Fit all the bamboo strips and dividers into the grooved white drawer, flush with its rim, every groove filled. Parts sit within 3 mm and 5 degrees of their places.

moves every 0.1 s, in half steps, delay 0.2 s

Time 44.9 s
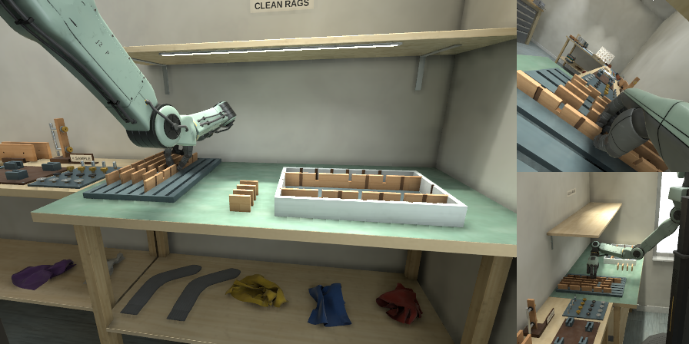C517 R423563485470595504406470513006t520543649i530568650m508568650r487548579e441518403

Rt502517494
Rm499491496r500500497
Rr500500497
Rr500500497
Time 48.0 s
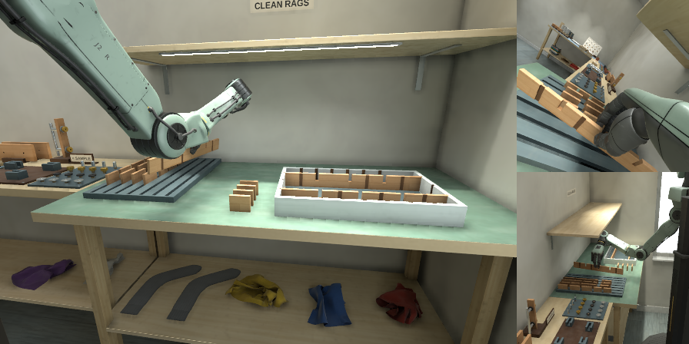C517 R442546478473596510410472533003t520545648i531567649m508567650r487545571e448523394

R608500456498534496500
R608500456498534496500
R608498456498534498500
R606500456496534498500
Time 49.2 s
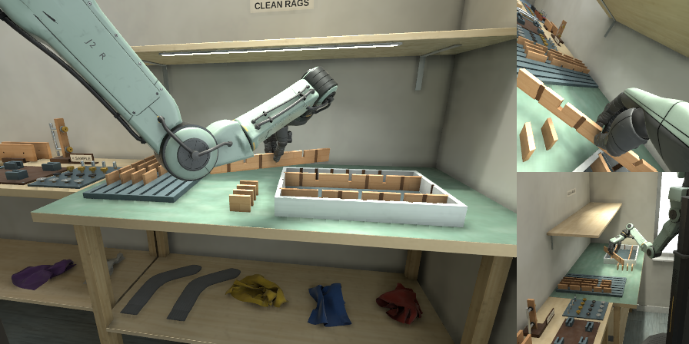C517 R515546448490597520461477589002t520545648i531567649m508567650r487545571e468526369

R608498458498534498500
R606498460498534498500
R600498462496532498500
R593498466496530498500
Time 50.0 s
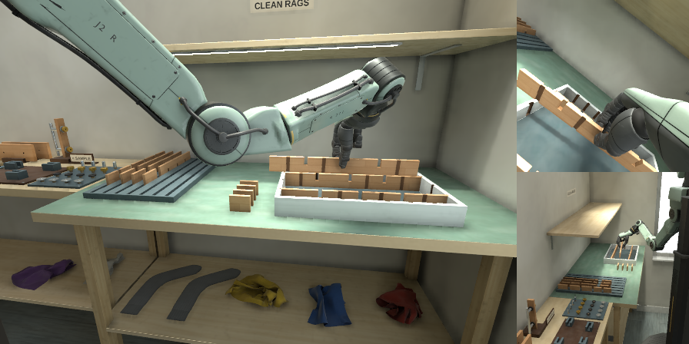C517 R560547430500598518508482598002t520545648i531567649m508567650r487545571e484517362

R512508496500504498500
R504500500500502498500
hold
hold
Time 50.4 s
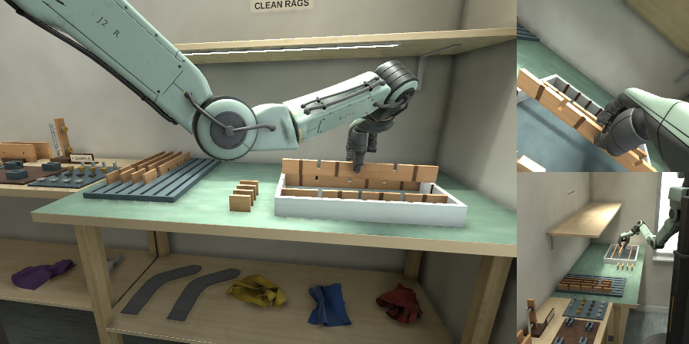C517 R567549427502598518515482597002t520545648i531567649m508567650r487545571e487515361

R500502502500498498500
R500506502498496498500
R500506502498496498500
R500502502498496500500
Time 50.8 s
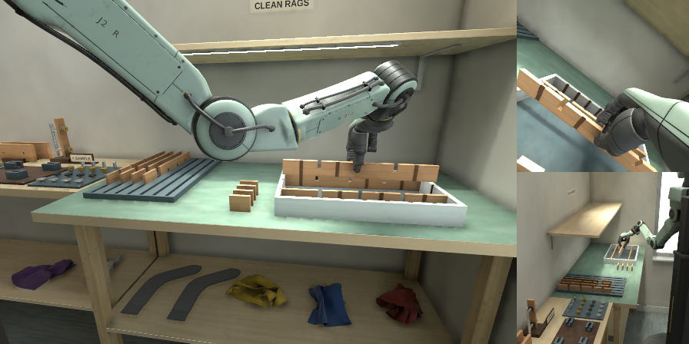C517 R568549428503598517514482597002t520545648i531567649m508567650r487545571e486515361

R500504502
R500506500
R498506500
R498506500
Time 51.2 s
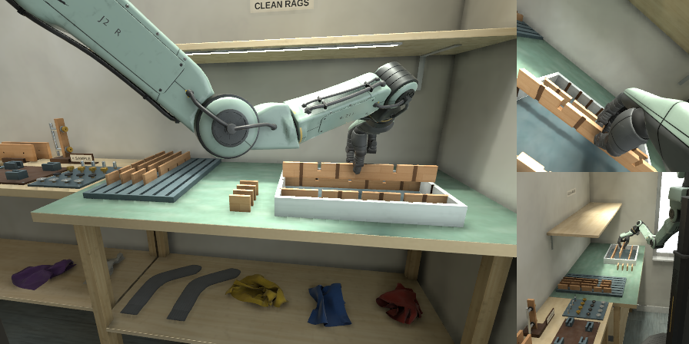C517 R568550428503599516512484598002t520545648i531567649m508567650r487545571e487514362

R500508500
R500508500
R500512500
R500516500
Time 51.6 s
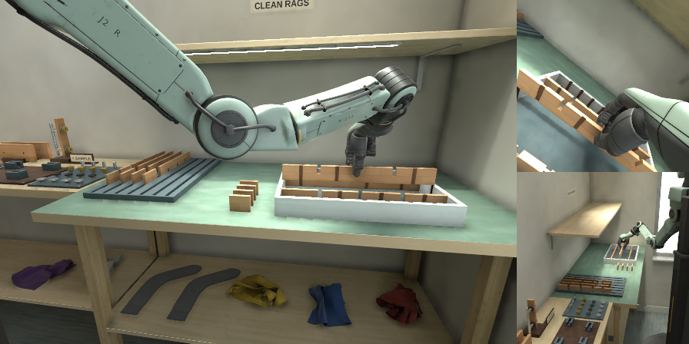C517 R567552428503599516512484598002t520545648i531567649m508567650r487545571e487514362

R500512500
hold
hold
hold
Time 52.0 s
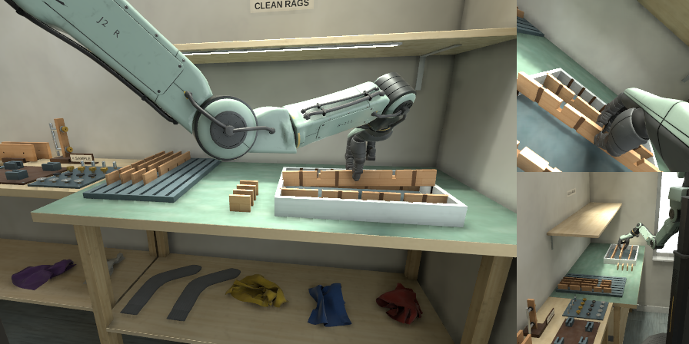C517 R568555428503599516512484598002t520545648i531567649m508567650r487545571e487514362

hold
R500500500502500502500
R500502500502500504500
R502502500500500504500
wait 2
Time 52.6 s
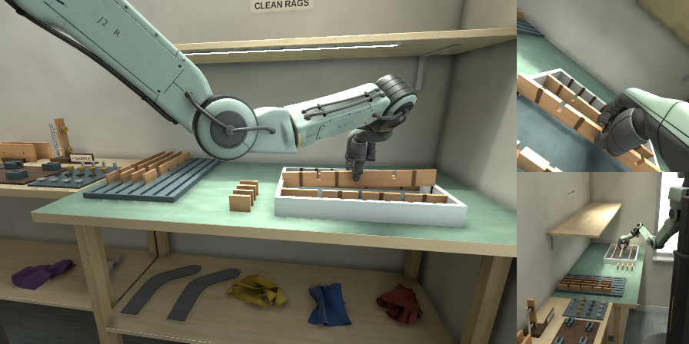C517 R567555428502599517512483598002t520545648i531567649m508567650r487545571e487514362

R500486500
R500470500
R500464500
R500466500
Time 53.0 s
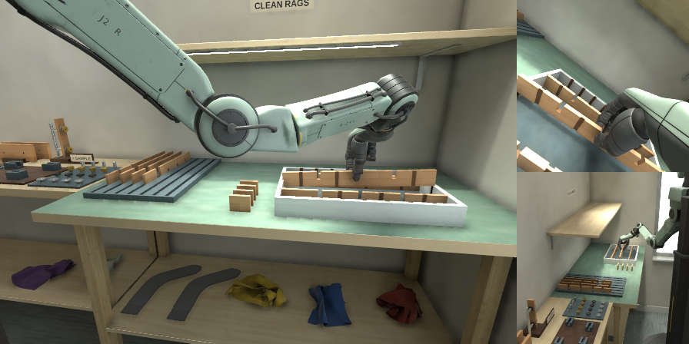C517 R568554428501599516512484598002t520545648i531567649m508567650r487545571e487514362

R500480500
hold
hold
hold
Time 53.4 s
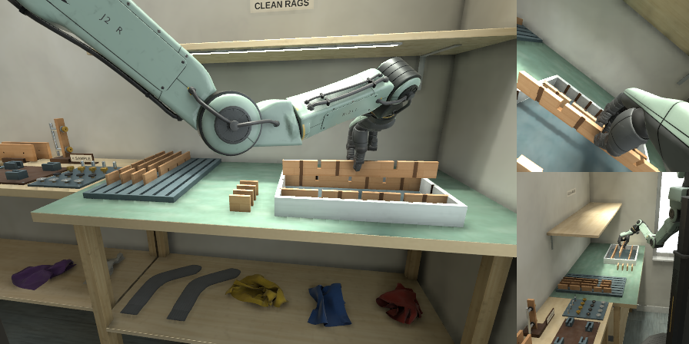C517 R568548428501599516512484598002t520545648i531567649m508567650r487545571e488513362

R500510500498500502500
R500520500498498504500
R500518502498498502500
R500510500
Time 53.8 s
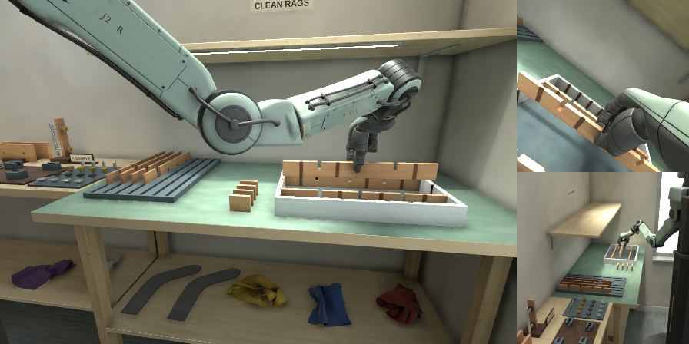C517 R568550428500599515512485598002t520545648i531567649m508567650r487545571e489512362

R500508500
R500510500
R500512500
R500516500
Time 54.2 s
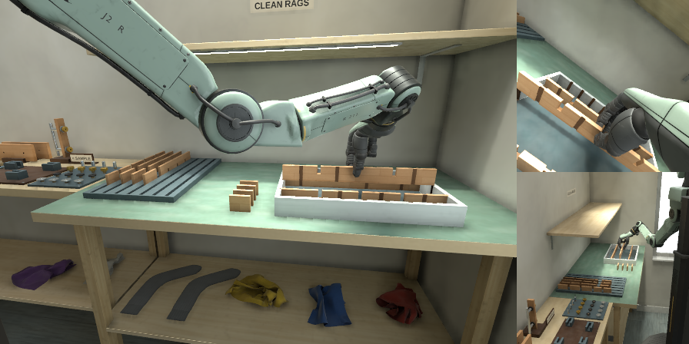C517 R568553428499599515511485598002t520545648i531567649m508567650r487545571e489512362

hold
R500502500
R500500500
hold
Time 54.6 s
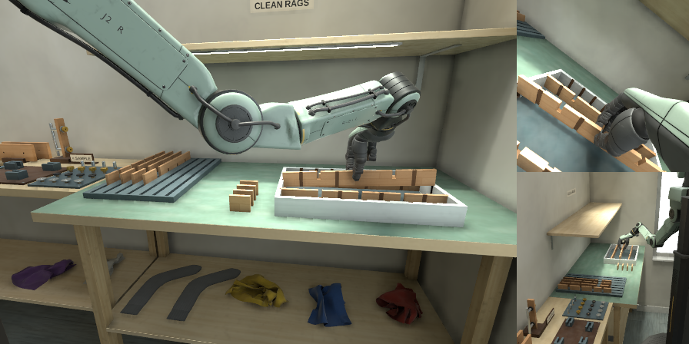C517 R568555428499599515511485598002t520545648i531567649m508567650r487545571e489512362

hold
R500500500500500502500
R500500500500500504500
R500500500502500504500
R502502500502500504500
hold
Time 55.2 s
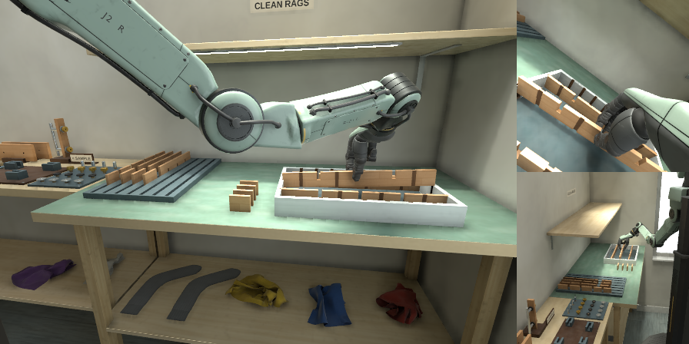C517 R568555428498599515512486598002t520545648i531567649m508567650r487545571e489512362

R500500500
hold
hold
R500484500
R500468500
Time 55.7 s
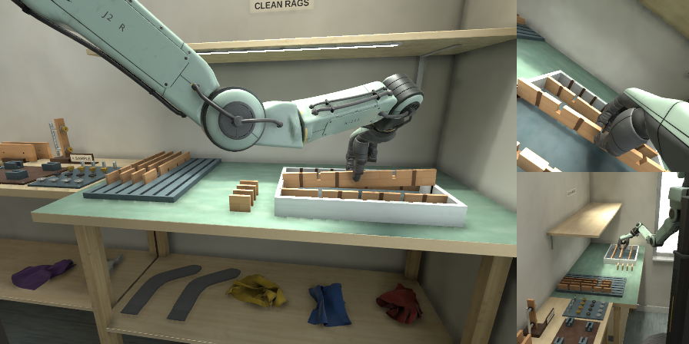C517 R568555428496599515512485598002t520545648i531567649m507567650r487545571e490511362

R500460500
R500464500
R500478500
hold
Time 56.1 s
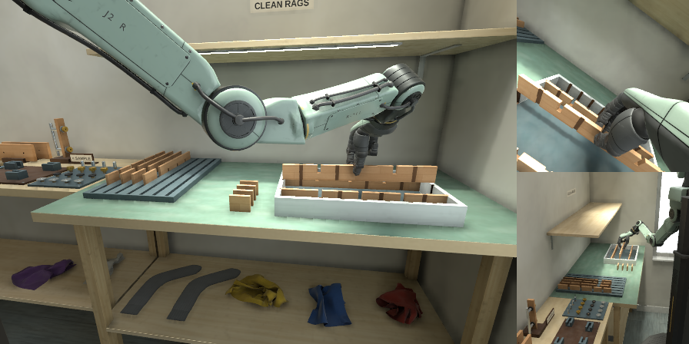C517 R568550428496599515512485598002t520545648i531567649m508567650r487545571e490511363

hold
R500506500500500502500
R500512500498500502500
R500512500498500502500
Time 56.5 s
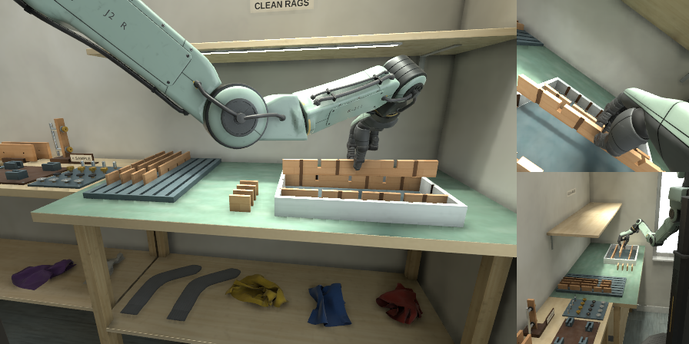C517 R568547428496599515512485598002t520545648i531567649m508567650r487545571e491510363

R500510502
R500508500
R500506500
R498506500
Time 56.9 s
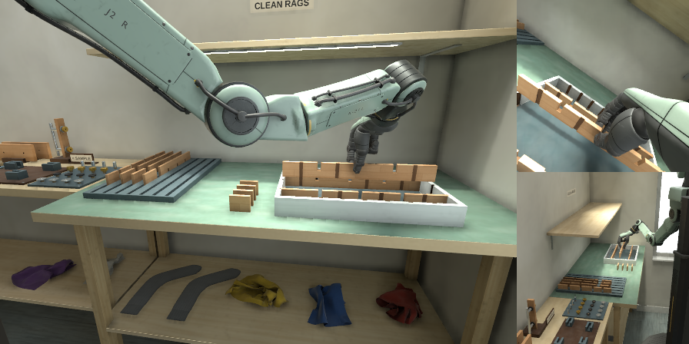C517 R568550428495599514512486598002t520545648i531567649m508567650r487545571e491509363

R498506500
R500508500
R500510500
R500512500
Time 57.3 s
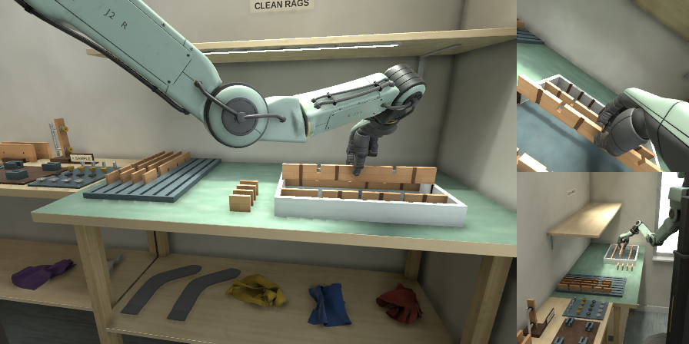C517 R568552428495599514512486598002t520545648i531567649m508567650r487545571e491510363

R500516500
R500512500
hold
hold
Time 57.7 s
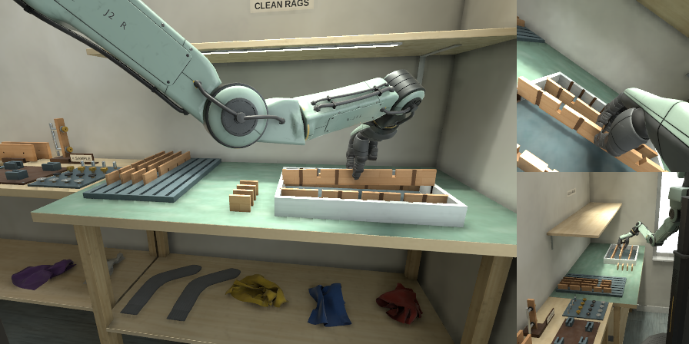C517 R568555428495599514512486598002t520545648i531567649m507567650r487545571e491510363

hold
R500500500500500502500
R500500500500500504500
R502502500502500504500
R502502500502500504500
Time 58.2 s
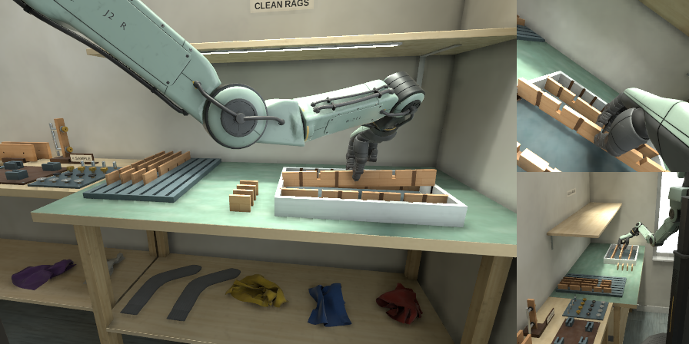C517 R568555428494599514512486598002t520545648i531567649m507566650r487545571e491510363

hold
hold
R500504500502500502500
R500510500504500504500
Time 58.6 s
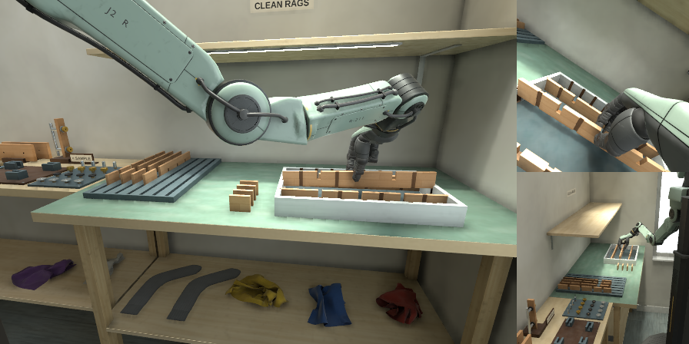C517 R568556428492599515512486598002t520545648i531567649m507566650r487545571e492509363

R500518500504500504500
R500524502
R500524502
R500522502
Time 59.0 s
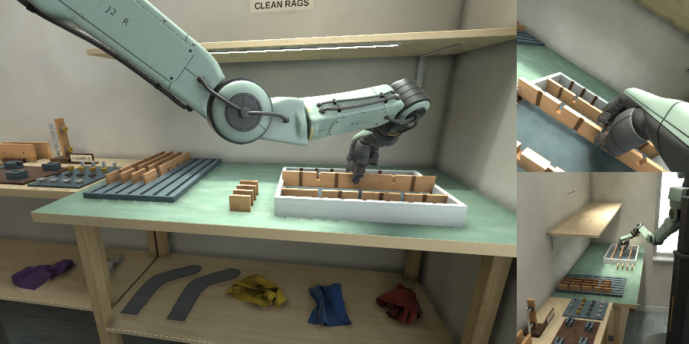C517 R568558428490598517513485598002t520545648i531567649m507566650r487545571e493508362

R498518502
R500514502
R500508502
hold
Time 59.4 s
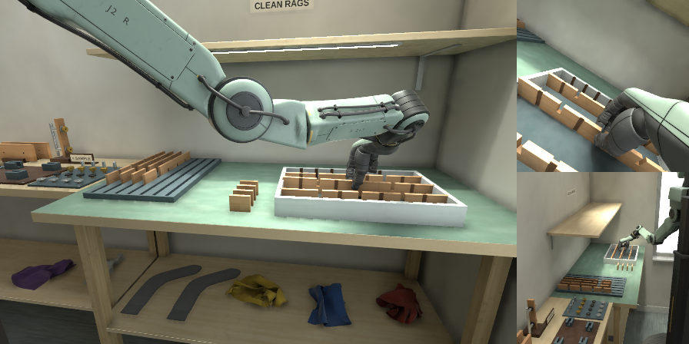C517 R568563428490598517513484598002t520545648i531567649m507566650r487545571e493508362

hold
Rt501508498i499497499m500496499
R500500502t500501500i500500501m500499500
R500498502t500499500i500501500m500501500
hold
Rt500500499i500501499m500501499
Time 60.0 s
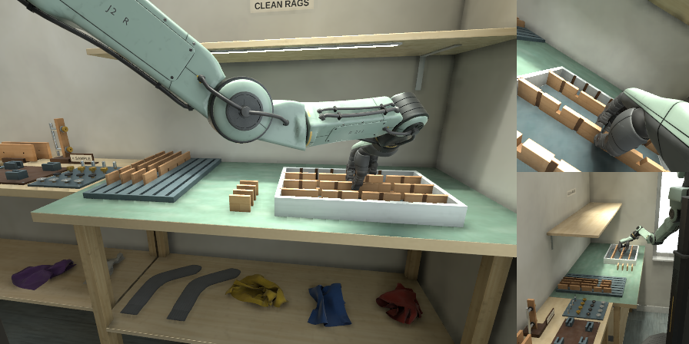C517 R568563428490598517513484598004t520544649i531568650m508567650r487545571e493508362

R500498500i500502500m500502500
R500496500t500497499i500504500m500504500
R500488500i500502500
R500464500i500501500
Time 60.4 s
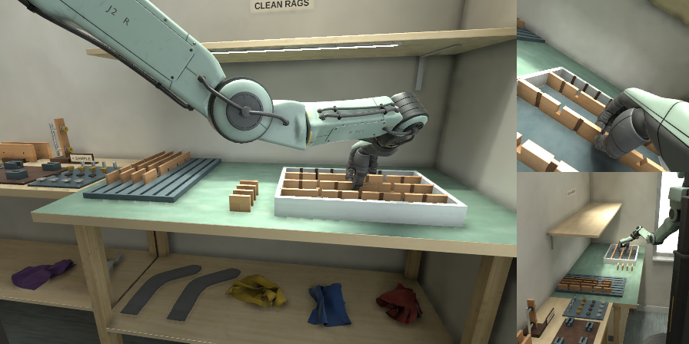C517 R568563428490598517513484598007t520542648i531569649m508568649r487545571e493508363

R496444500i500501500m500502500r500501503
R476448503498500498500t500500501m500502500r500501505
R452464506496500498500i500502501r500502507
R430482511496500498500t500500501
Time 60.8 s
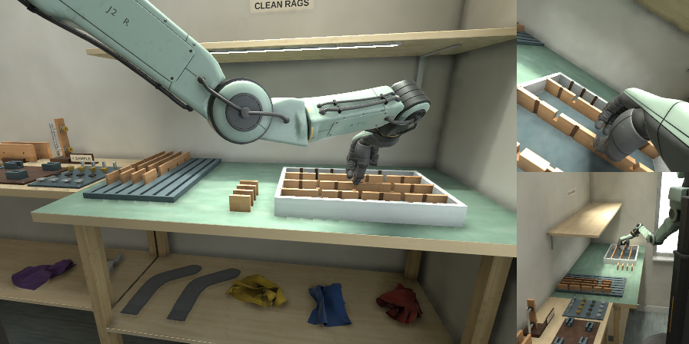C517 R568556428490598517513484598013t520539648i531571649m508572650r487545571e493508362

R415494515496500498500r500502504
R405502514494500498500
R397502516492500498500
R389500518492500498500m501500500
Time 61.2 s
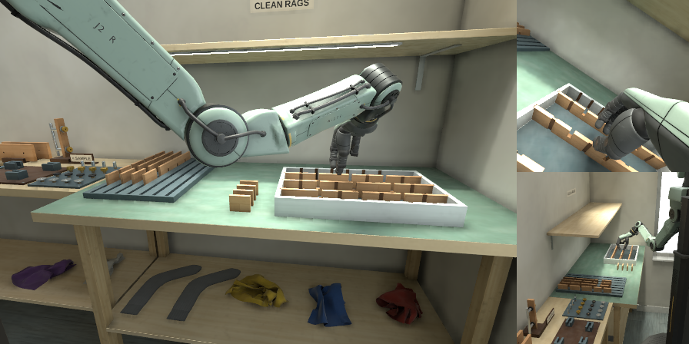C517 R553550430493599514513487598015t520539649i531573650m508573650r487548578e481519362

R385500518492500498500
R381502517492500498500
R381502517492502498500
R383502518492502498500
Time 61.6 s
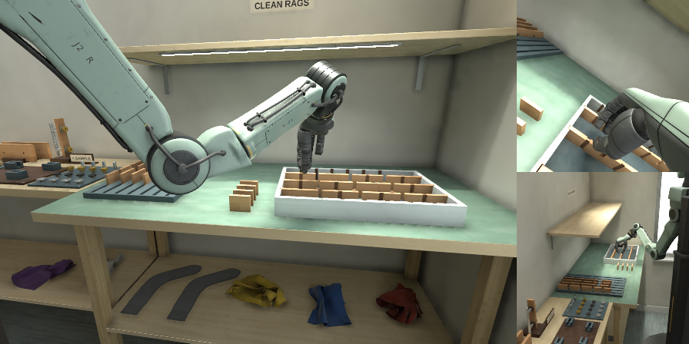C517 R530550434496600509513492599015t520539649i531573650m508573650r487548580e463531362

R391502518494500498500
R405504514494500498500
R426514511494500498500
R450526508
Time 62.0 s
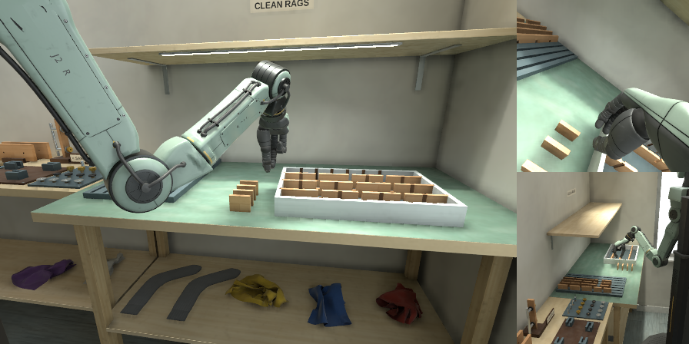C517 R504551438499600503514497599015t520539649i531573650m509573650r487548580e446538360

R476532505
R496528502
R502516500
hold
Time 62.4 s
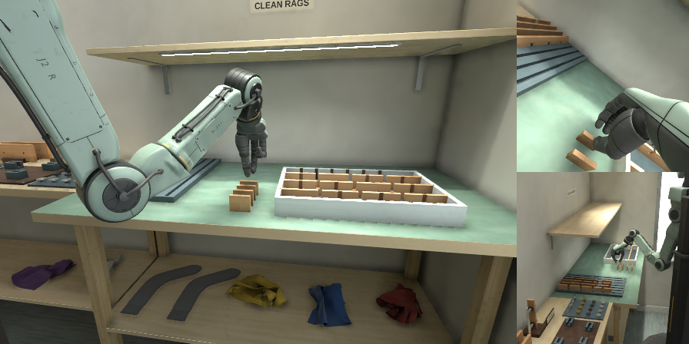C517 R492555440501600500515499599015t520539649i531573650m509573650r487548580e438540357

hold
R500514498
R500528496
R500528496
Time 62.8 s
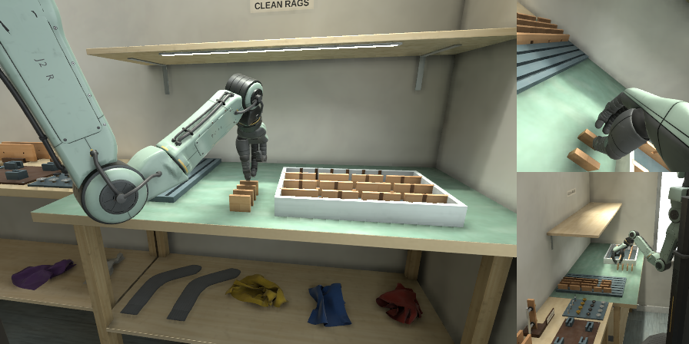C517 R492558440500600501514499599015t520539649i531573650m509573650r487548580e437540357

R500522500
R500516500
R500510500
hold
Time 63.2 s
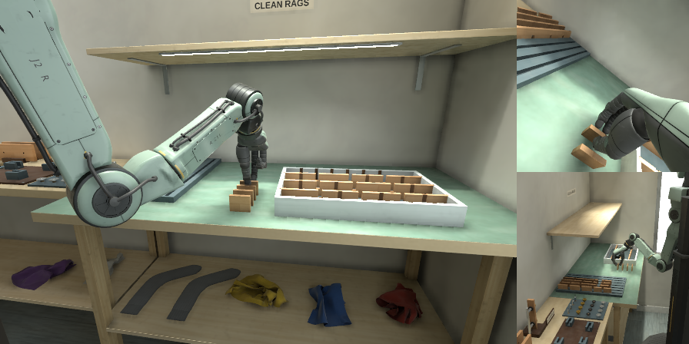C517 R492563439500600501514499599015t520539649i531573650m509573650r487548580e435541355

hold
hold
Rt500504500i500495500m500497500
Rt500506500i500494500m500495500
Rt500506500i500494500
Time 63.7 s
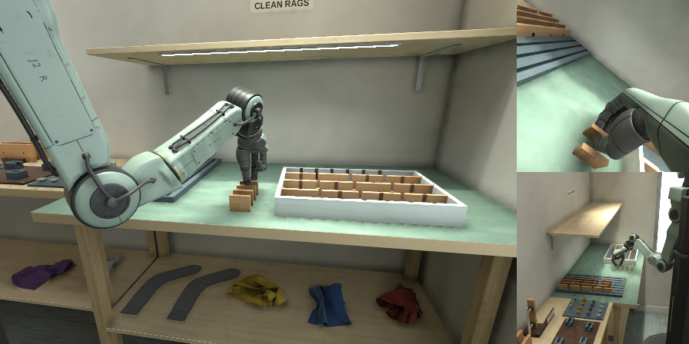C517 R492564439500600501514499599015t520539649i531573650m509573650r487548580e435541354

Rt500506500i500493500m500495500
Rt500504499i499497499m499499500
R500502500t501509497i499495498m499497498r500500498
Rt501515494i498494496m499494496r500500496
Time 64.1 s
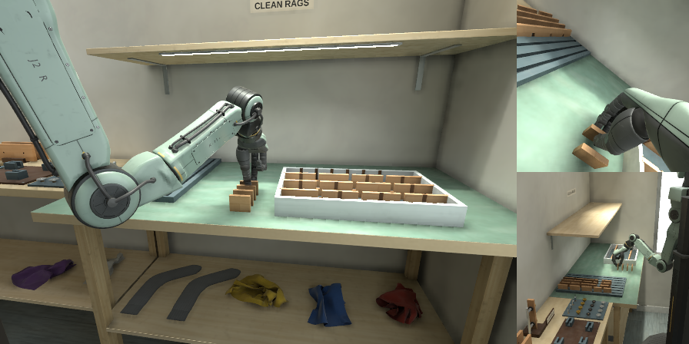C517 R492564439500600501514499599005t520543650i531567651m509568650r487548580e435541354

Rt502516494i498492497
Rt502516494i498491497m500492497r500500496
Rr500500497
Rt502515495r500500497
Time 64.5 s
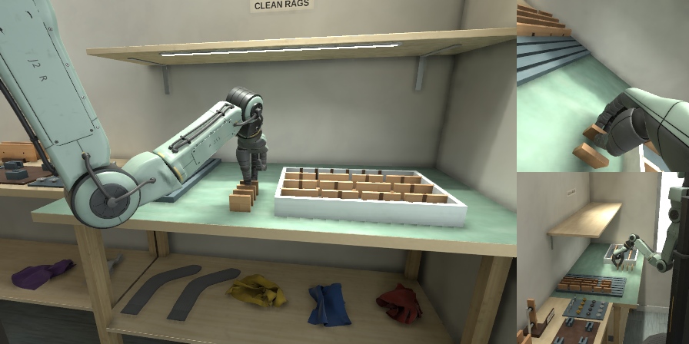C517 R492565439500600501514499599004t519545648i531568650m508568649r487548576e435541354

Rr500501497
hold
Rt502516495m499493497r500497499
Rr500497499
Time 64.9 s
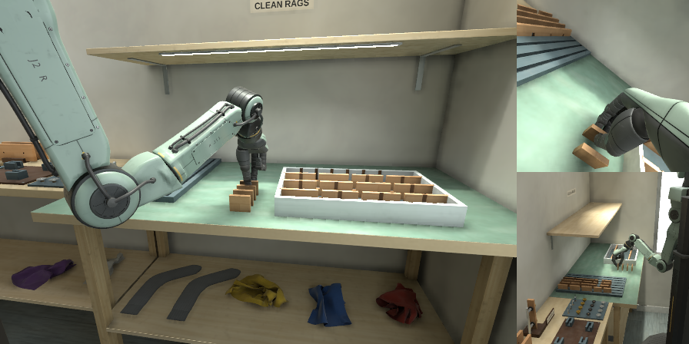C517 R492565439500600501514499599004t519545649i531567650m509568650r487549572e435541354

hold
Rr500499500
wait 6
R500496500
R500490500
